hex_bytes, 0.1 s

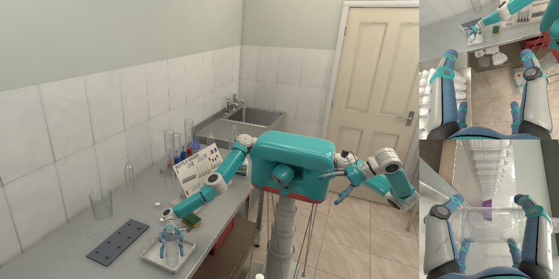R -155 943 1008, 15 0 -99, -70 -71 -11, 110, tips 0 -62 123, 61 0 124, 0 62 123, -61 0 123. L 475 593 963, -69 67 27, 4 -34 94, 126, tips 0 73 123, 73 0 123, 0 -73 123, -73 0 123. Base. Camera 1041, 1 39 92, 100 -1 0

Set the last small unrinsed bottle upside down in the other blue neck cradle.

8008008008008008002F88008537FF7CE8007FF8007C67FE8468007FE800800800800800800000800800800800800800800800800800800800800800800
